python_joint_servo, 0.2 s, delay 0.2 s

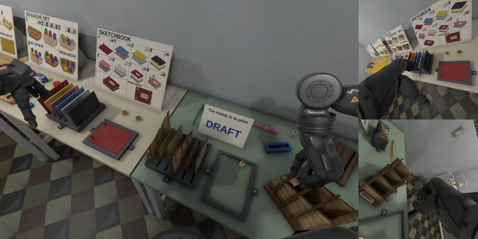R joints 98 85 -103 131 -63 111 28, 178 -340 209, -6 25 -97, -96 -29 -1, 3, tips 15 35 124, 15 61 125, 7 45 63, -10 42 56, -22 42 51. L joints 60 58 -42 113 57 -89 41, 485 292 283, 0 0 -100, -100 0 0, 96, tips 15 12 123, 21 -106 124, 4 -106 125, -13 -107 122, -28 -104 102. Torso joints 346. Base. Camera 72 -16 634, 63 -13 -76, -21 -98 0
right.servo_j([1.718, 1.480, -1.804, 2.286, -1.104, 1.929, 0.496])
right.gripper.move(0.003)
right.move_thumb(0.015, 0.035, 0.124)
right.move_index(0.015, 0.061, 0.125)
right.move_middle(0.007, 0.045, 0.063)
right.move_ring(-0.010, 0.042, 0.056)
right.move_little(-0.022, 0.042, 0.051)
left.servo_j([1.054, 1.011, -0.725, 1.975, 1.003, -1.554, 0.718])
left.gripper.move(0.096)
left.move_thumb(0.015, 0.012, 0.123)
left.move_index(0.021, -0.106, 0.124)
left.move_middle(0.004, -0.106, 0.125)
left.move_ring(-0.013, -0.107, 0.122)
left.move_little(-0.028, -0.104, 0.102)
torso.move(0.346)
base.move(0.000, 0.000, 0.000)

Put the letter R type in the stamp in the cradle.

right.servo_j([1.579, 1.646, -1.669, 2.370, -1.178, 2.028, 0.356])
right.gripper.move(0.000)
right.move_thumb(0.016, 0.045, 0.121)
right.move_index(0.017, 0.051, 0.122)
right.move_ring(-0.011, 0.043, 0.056)
right.move_little(-0.022, 0.042, 0.050)
left.servo_j([1.059, 1.012, -0.728, 1.975, 1.004, -1.555, 0.719])
